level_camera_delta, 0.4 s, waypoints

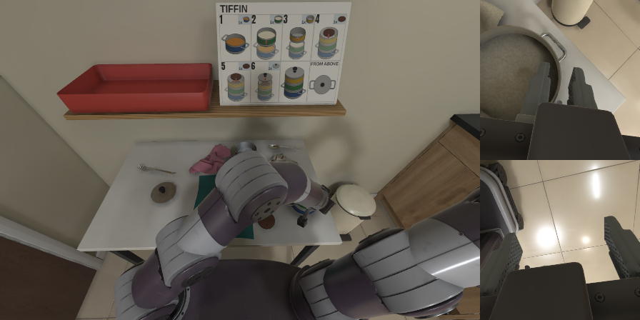R 525 602 154, 0 100 0, 100 0 0, 94. L 299 595 332, 49 79 37, 61 -1 -79, 24. Base. Head 0 48. Camera 701, 0 74 67, 100 0 0

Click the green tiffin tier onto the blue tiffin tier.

R500488500500500500500 L493468504500500501501 B500500500
